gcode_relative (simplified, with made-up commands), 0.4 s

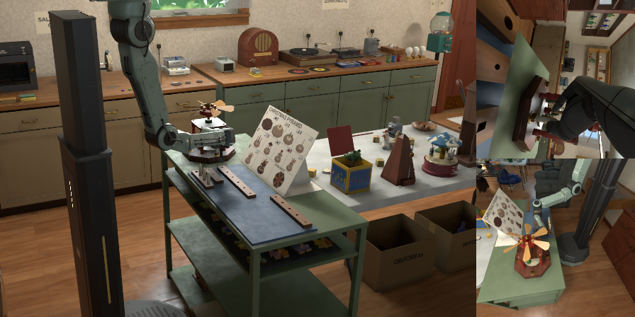R 554 326 894, 63 57 -53, -61 79 13, 12, tips 19 34 149, 21 79 150, 8 52 90, -13 48 80. Base. Camera -529 -1707 1772, 47 79 -38, 86 -51 1

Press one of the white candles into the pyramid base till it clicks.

G91 G1 X7.5 Y7.0 Z-1.7 A0.0 B0.0 C0.0 S12.2
